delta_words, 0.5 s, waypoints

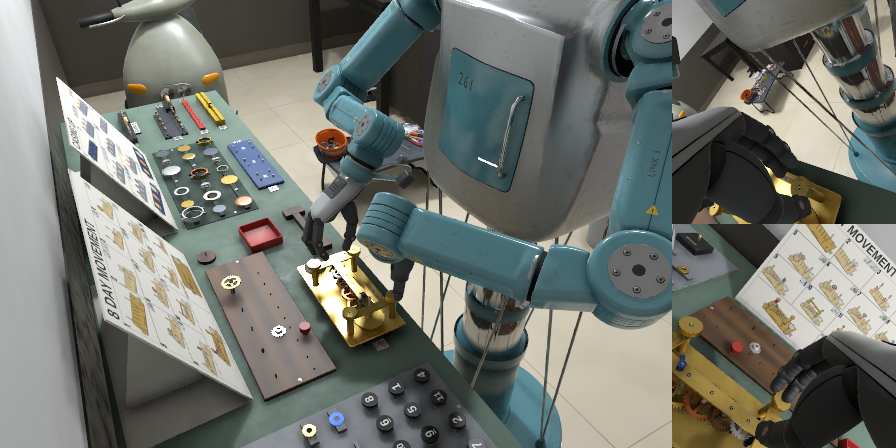R -28 606 759, 1 100 -5, -89 -1 -45, 30, tips 16 23 124, 24 68 125, 6 68 125. L 80 601 653, 0 100 0, -13 0 -99, 30, tips 15 -25 125, 24 -69 126, 6 -69 125. Base. Camera 717, -2 59 81, 100 4 0

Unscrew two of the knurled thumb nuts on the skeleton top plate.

R right 35 down 17 away 36 tipaway 3 cw 15 close 1t500501500i500501500m500501500 L left 9 down 33 away 14 cw 12 open 1t500500500i500499500m500499501
